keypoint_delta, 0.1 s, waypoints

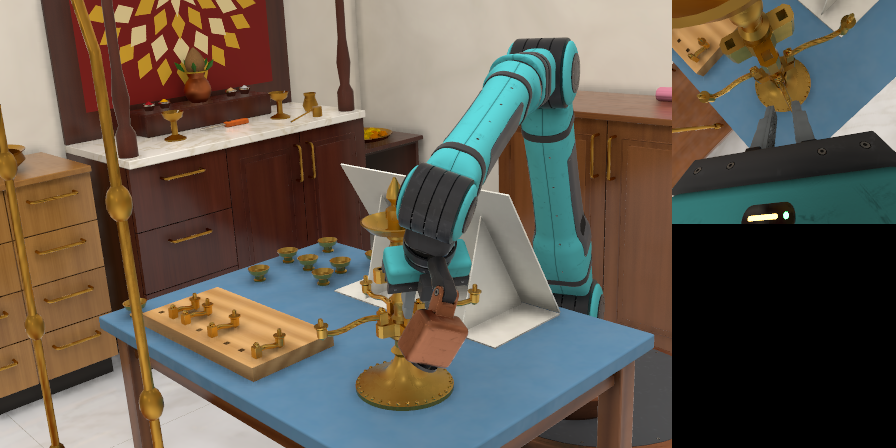R 87 471 1116, -8 84 54, 99 0 15, 22. Base. Camera 642, -2 29 96, 100 7 0

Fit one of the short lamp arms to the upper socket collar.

R462478503541504507541503481 B500500500
